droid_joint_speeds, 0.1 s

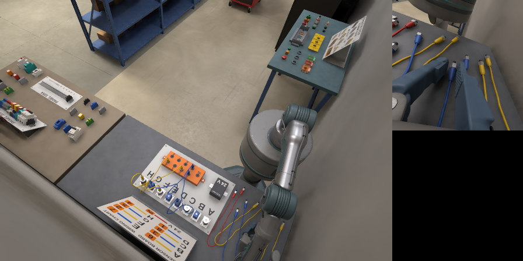R joints 38 87 62 11 95 3, 390 -218 20, -58 70 -42, 75 66 6, 21. Torso joints 400. Base. Camera 493 -655 1254, -52 18 -84, 25 97 5

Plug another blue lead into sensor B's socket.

[0.01, 0.03, -0.03, -0.01, 0.01, 0.00, 0.77, 0.000, 0.000, 0.000, 0.00]
